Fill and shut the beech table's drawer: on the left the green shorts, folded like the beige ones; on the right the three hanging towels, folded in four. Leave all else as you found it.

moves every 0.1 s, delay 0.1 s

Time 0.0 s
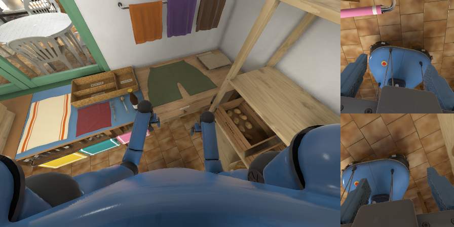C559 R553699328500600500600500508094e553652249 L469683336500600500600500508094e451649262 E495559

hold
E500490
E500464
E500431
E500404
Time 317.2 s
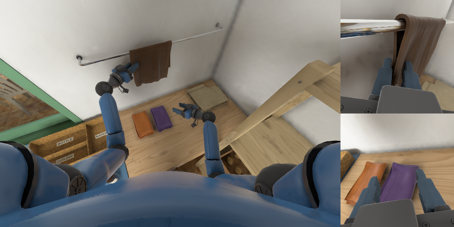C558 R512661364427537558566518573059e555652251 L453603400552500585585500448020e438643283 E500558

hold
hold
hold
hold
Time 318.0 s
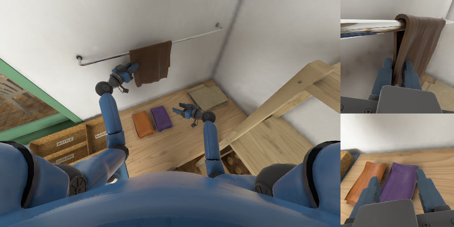C558 R512661364427537558566518573059e555652251 L453603400552500585585500448020e438643283 E500558

hold
hold
hold
hold
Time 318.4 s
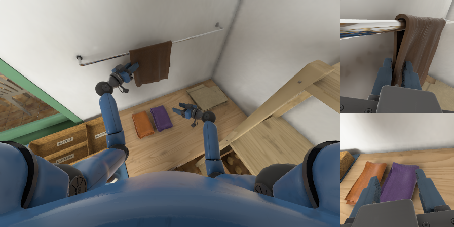C558 R512661364427537558566518573059e555652251 L453603400552500585585500448020e438643283 E500558

hold
hold
hold
hold
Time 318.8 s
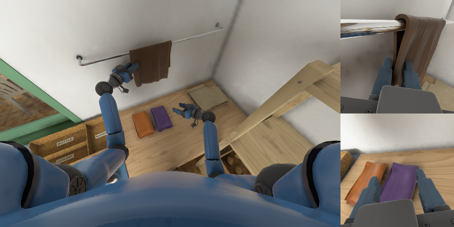C558 R512661364427537558566518573059e555652251 L453603400552500585585500448020e438643283 E500558

hold
hold
hold
hold
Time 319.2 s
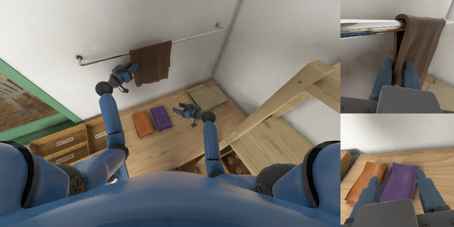C558 R512661364427537558566518573059e555652251 L453603400552500585585500448020e438643283 E500558

hold
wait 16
L500499499500500500520
hold
hold
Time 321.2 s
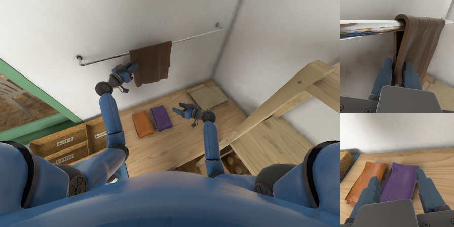C558 R512661364427537558566518573059e555652251 L453602400552500585585500448021e438643283 E500558

L500500500
L500500500500500500515
L500500499
L499500497
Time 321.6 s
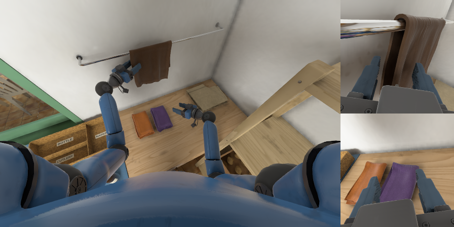C558 R512661364427537558566518573059e555652251 L453603400552500585585500448055e438644283 E500558

R501497503501499501500 L497499494
R501494507502499501500 L495499492
R502491513503498502500 L492500488
R502488518505497503500 L490500483500500500505
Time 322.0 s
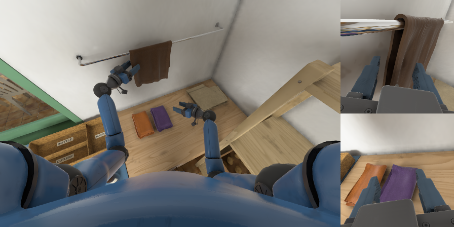C558 R512659366426535557565518574059e555652253 L451602397552500585585500448056e438644281 E500558

R503486522506496504500 L489500481
R504484526506496505500 L489501481
R504483528506496504500 L489508483499499500500
R505482527506496504500 L489516485499498500500
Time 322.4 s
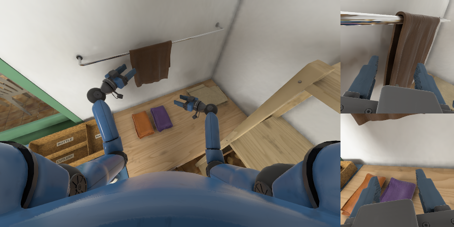C558 R514653377420524555559515579059e556650263 L446603389552500586586500448061e437646276 E500558

R505482527506496504500 L490525487499498499500
R504483527506497504500 L492533488499498499500
R501485527506497503500 L495535490499497500500
R499487526506497503500 L497534492498497500500
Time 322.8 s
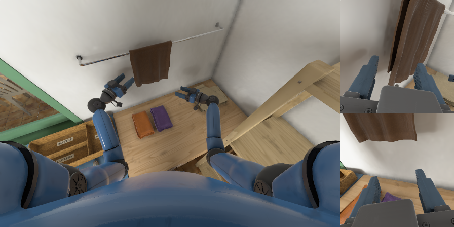C558 R515645389416515552554511584059e558646277 L442615383549501587587498452061e439649266 E500558

R496488525505497503500 L499533494498498499500
R494489524504497502500 L501532495499498499500
R492491522504498502500 L502529496
R492493519504498502500 L502525497499499500500
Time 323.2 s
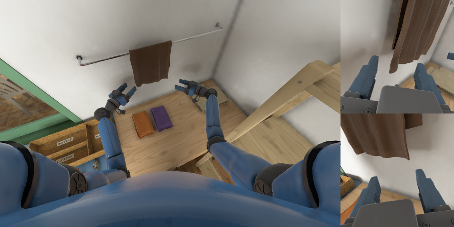C558 R514640400413507549549506587059e558640290 L442630380545502589589496455061e442651257 E500558

R493495514 L501520497499499500500
R495496509501499500500 L501513498500499500500
R497498504501499500500 L501507499
hold
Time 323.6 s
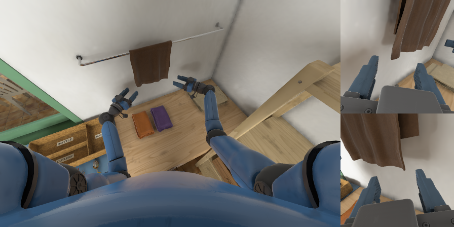C558 R511638406412504547547504588059e558635298 L442638380544503590590496456061e444652254 E500558

L500500500
hold
R500500500
R498501501 L501500501
R495501503501500501500 L502500503
R492503505 L504500505
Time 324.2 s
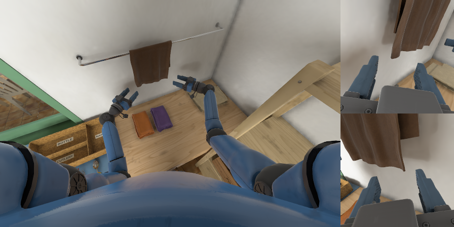C558 R510639406412504547547504588059e558634299 L442638380544503590590496456061e444652254 E500558

R489505506501499501500 L506500507
R486504507502498501500 L507501510
R484504508502498500500 L507501512501500501500
R483502509502499500500 L508500513
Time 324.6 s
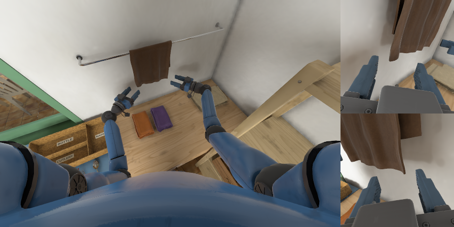C558 R506640409411502546546502589059e556631302 L445638383544503590590496456061e443651256 E500558

R482501509502499501500 L508500514
R482500509 L508500514
R483500508 L508500514
R484500507 L507500514
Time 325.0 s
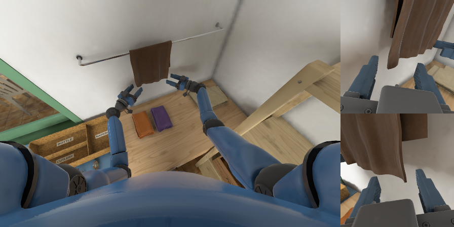C558 R499641412410500544544500590059e553626308 L448638389544503590590497456061e443651261 E500558

R486500507 L506500513
R489499505 L504500510
R492500503 L503499507
R496499502 L502500503
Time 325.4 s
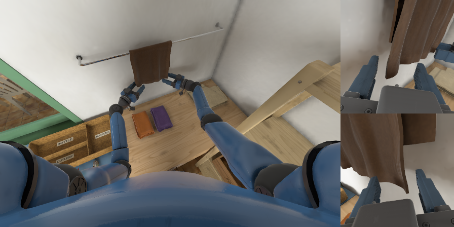C558 R492641416410500544544501590059e550621312 L451639395544502590590497456061e442650265 E500558

hold
hold
R500500499500500500489 L500499500501500500488
R500500500
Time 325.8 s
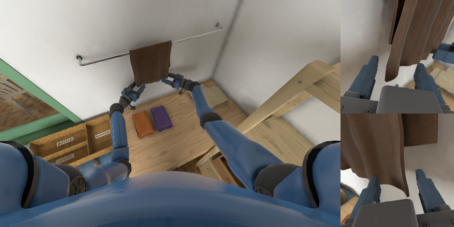C558 R490641416410500544544500590059e549620313 L451639396544502590590497456061e442649266 E500558

R499500501
hold
hold
hold
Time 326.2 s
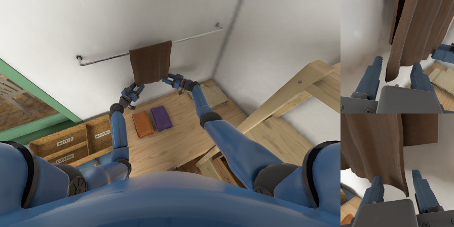C558 R490641416410500544544501590048e549620314 L451639396544502590590497456049e442649266 E500558

R500499499500500500487 L501499500500500500488
hold
R499500500 L500500501
R499500500500500500488 L500500501500500500488
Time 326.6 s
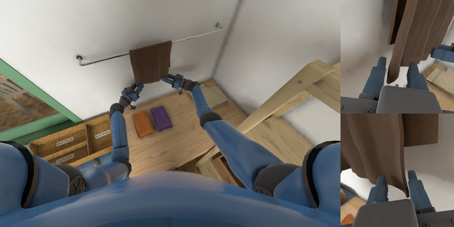C558 R490641416410500544544501590035e549620314 L452638396544502590590497456037e442649266 E500558

hold
hold
R500499500500500500489 L500499499500500500488
hold
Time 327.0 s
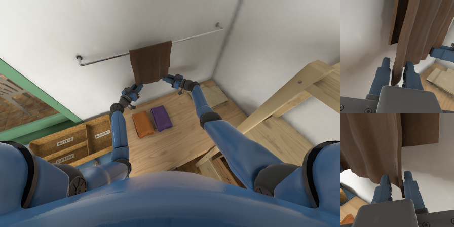C558 R490641416410500544544501590023e549620314 L452639396544502590590497456025e442649266 E500558

hold
L500500500
hold
hold
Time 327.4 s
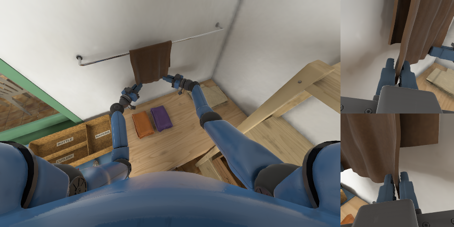C558 R490641417410500544544501590012e549620314 L452639396544502590590497456013e442649266 E500558

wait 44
R500500500500500500487 L500500500500500500494
L500500500500500500494
L500499500500500500494
hold
hold
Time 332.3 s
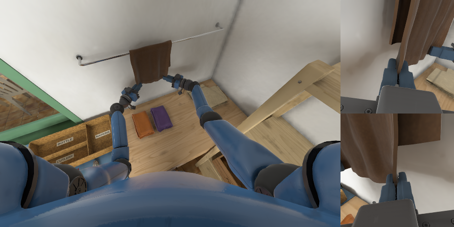C558 R490641417410500544544501590006e549620314 L452639397544502590590497456007e442649267 E500558

L500500499
hold
hold
hold
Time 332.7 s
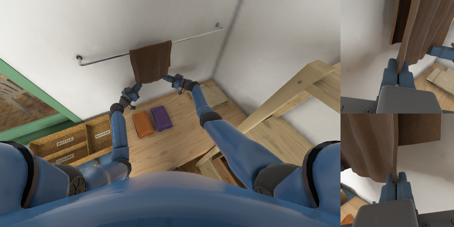C558 R490641417410500544544501590006e549620314 L452639396544502590590497456007e442649266 E500558

hold
hold
hold
hold
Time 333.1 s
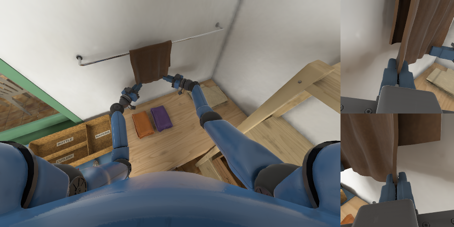C558 R490641417410500544544501590006e549620314 L452639396544502590590497456007e442649266 E500558

hold
hold
hold
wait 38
R503498494498500499500 L502499495498500499500
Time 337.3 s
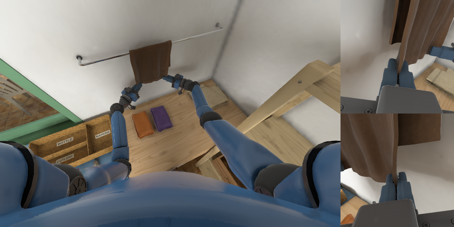C558 R490641417410500544544501590006e549620314 L452639396544502590590497456007e442649266 E500558

R506497487496500498500 L504499489496500498500
R509495479494500498500 L507497482494501497500
R512491474493499497500 L510494477493501497500
R514488470491499496500 L511491474491502496500
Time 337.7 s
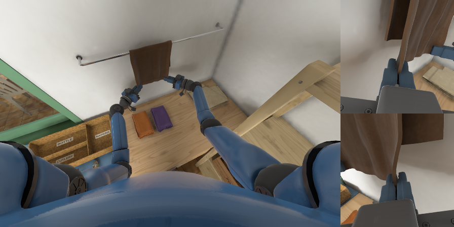C558 R492640411410505544544505590006e551628306 L453638392545506589589492456007e443650262 E500558

R514485469489499496500 L511489473489502495500
R512482471489499496500 L510487475489502495500
R511479474490499496500 L510483476490503495500
R511475475490500496500 L510478477491503495500
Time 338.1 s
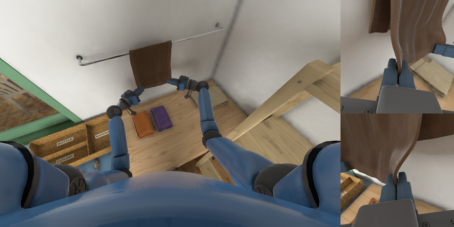C558 R498634399411517542544515588006e553637295 L458634381548516586587480456007e445651256 E500558

R510471476491500497500 L509473478492503495500
R509467478491500497500 L509468480492504495500
R509465481491500497500 L508464482491504495500
R507464485492500497500 L506464487492504496500
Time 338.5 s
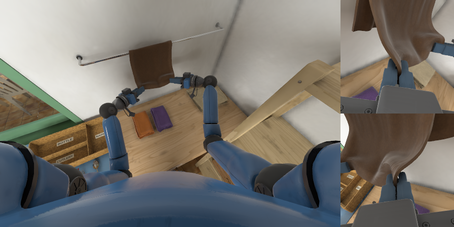C558 R503622388412528539546525585006e555639292 L462622371553524581583467455007e444651257 E500558

R505464489493500498500 L504464493495503497500
R503464493496501499500 L503463497499503498500
R503462495500502500500 L502463498501503500500
R503461496502502500500 L502462498503502501500
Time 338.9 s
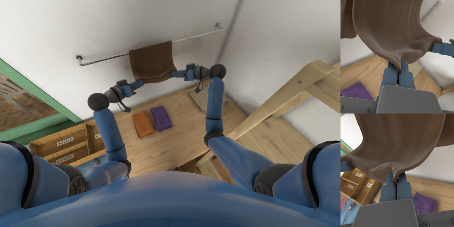C558 R506606383414535538548531582006e555635297 L464606367558527577580460454007e442649269 E500558

R502461496502502500500 L502461498504502501500
R502460497502502501500 L501460499503503501500
R502460498502502501500 L501460499503503501500
R502460498501502500500 L501460499503502500500
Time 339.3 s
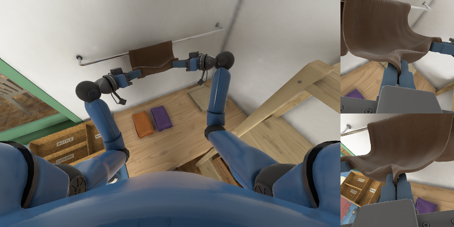C558 R507589381415533541551529581006e556630304 L464589366560525576578464450007e438643283 E500558

R502460497501503500500 L501460499503502500500
R501459497502503501500 L501460499504502501500
R501460497502502501500 L500460499504502501500
R502460496503502500500 L500460499504502501500
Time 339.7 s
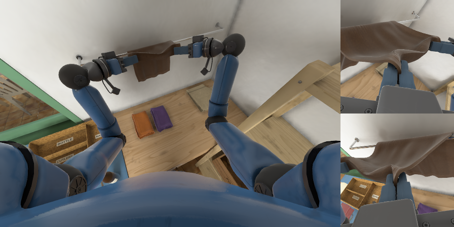C558 R507573380417532545554528580006e556621313 L465573365562523575577466446007e434634298 E500558

R502460495503503501500 L501460499505503501500
R501461495503504501500 L501460499506503502500
R501461496504504501500 L501460499507503502500
R502460495504504501500 L501460499507503501500
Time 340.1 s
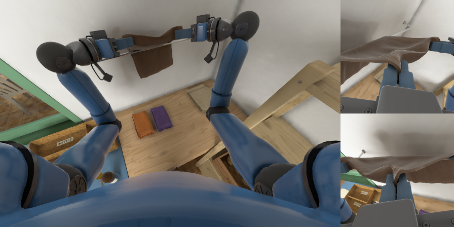C558 R508554378419529550557525578006e556611320 L465554365565518574576473441007e430622311 E500558

R502460495504504500500 L501461499507503501500
R502460495504504500500 L501461499507503502500
R502461495504504501500 L500461499506503502500
R502465495503504501500 L500464499505502501500
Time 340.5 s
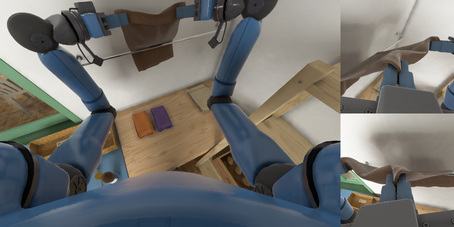C558 R509538377421526556561521576006e555599327 L466538365567513573574480436007e427609320 E500558

R501469495503503501500 L500469499505502501500
R501476496503502500500 L500477499505502501500
R501484497502502500500 L500484499
R500492499 L501492499
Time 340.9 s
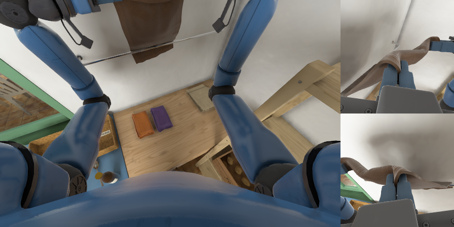C558 R509523374424522561565518574006e554589331 L465523365570508571572488431007e424598325 E500558

L501497500501500500500
hold
hold
hold
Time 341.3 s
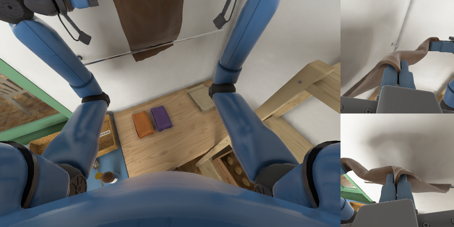C558 R509521374424522562565517574006e554588332 L466521365570507571572489431007e424596326 E500558

R500496499e501496500 L500496499e500496500
R500488499e501489500 L500489499e500489500
R501480499e501481500 L500481499e500481501
R501475499e501476501 L500475499e499475502
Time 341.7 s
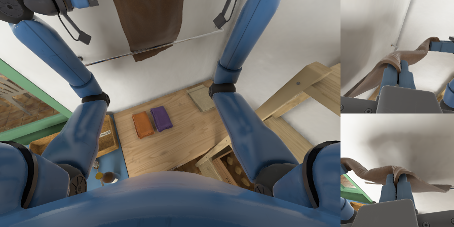C558 R509520374424522562565518574006e554587331 L466520365570507571572488431007e424596326 E500558

R500476499e500476501 L500475499e499475502
R500480499e500480500 L500479499e500479501
R500482500e500482500 L500482499e500482500
R500483500e501483500 L500484500e500483499
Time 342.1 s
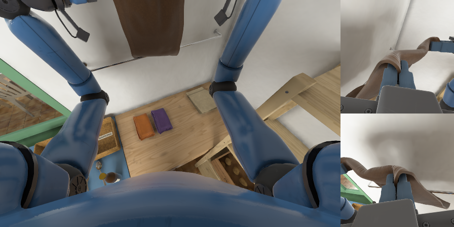C558 R509519374424522562565517574006e554586332 L466519365570508571572488431007e424594327 E500558

R500488500e500488498 L500488500e501488497
hold
hold
hold
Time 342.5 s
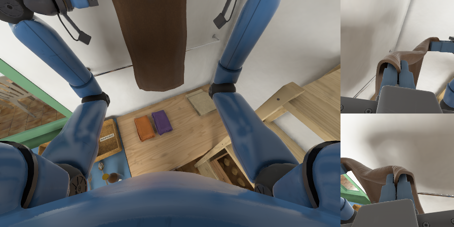C558 R509521374424522562565517574006e554588332 L466521365570507571572489431007e424596326 E500558

hold
R500499500
B499500501
B493497506
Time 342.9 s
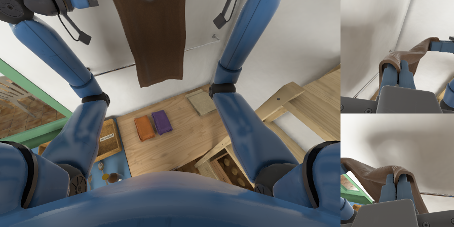C558 R509521374424522562565517574006e554588331 L466521365570507571572488431007e424596326 E500558

B483493514
B472488522
B463484530
B455480536
